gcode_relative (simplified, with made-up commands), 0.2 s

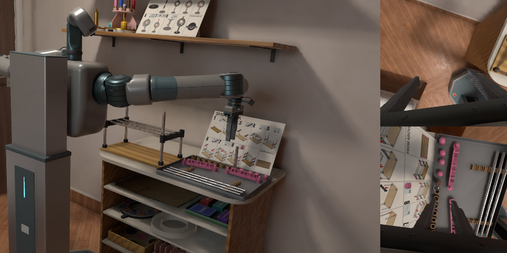R 623 -492 181, -1 1 -100, -100 6 1, 40. L 419 480 261, 0 0 -100, 39 -92 0, 128. Base. Camera -956 -1132 602, 85 47 -22, 50 -86 8

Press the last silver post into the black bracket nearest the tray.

T1 G91 G1 X11.3 Y-17.0 Z-9.6
